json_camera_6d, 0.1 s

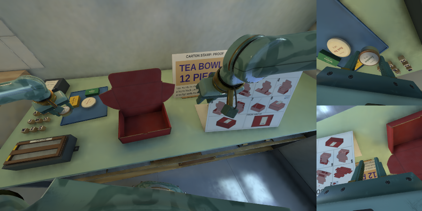R 174 -20 401, -2 34 94, -99 9 -6, 30. L -503 27 567, -17 45 88, -73 54 -42, 56. Base. Head 6 52. Camera 540, 0 -62 -78
{"right": {"position": [0.174, -0.020, 0.401], "rotation": [0.106, 0.937, -0.332, -0.994, 0.092, -0.059], "gripper": 0.030}, "left": {"position": [-0.503, 0.027, 0.567], "rotation": [0.659, 0.715, -0.232, -0.731, 0.539, -0.419], "gripper": 0.056}, "base": [0.000, 0.000, 0.000], "head": [0.100, 0.901]}

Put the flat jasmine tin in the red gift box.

{"right": {"position": [0.174, -0.020, 0.401], "rotation": [0.106, 0.937, -0.332, -0.994, 0.092, -0.059], "gripper": 0.030}, "left": {"position": [-0.488, 0.007, 0.525], "rotation": [0.647, 0.724, -0.239, -0.743, 0.528, -0.411], "gripper": 0.052}, "base": [0.000, 0.000, 0.000], "head": [0.098, 0.901]}
